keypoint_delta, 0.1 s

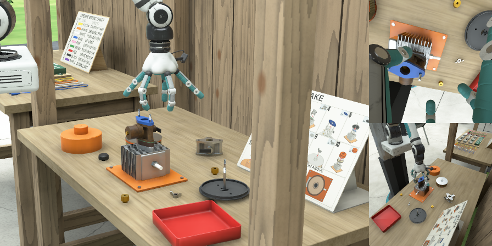R -68 414 1654, 1 100 0, -15 0 -99, 98, tips 0 -57 147, 113 -37 129, 34 46 147, -33 46 147, -113 -37 129. Base. Camera 1395, 0 28 96, 100 0 0

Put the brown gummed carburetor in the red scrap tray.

R477499514541500490457499509t500500500i500500500m499499500r500500500l500500500 B500500500
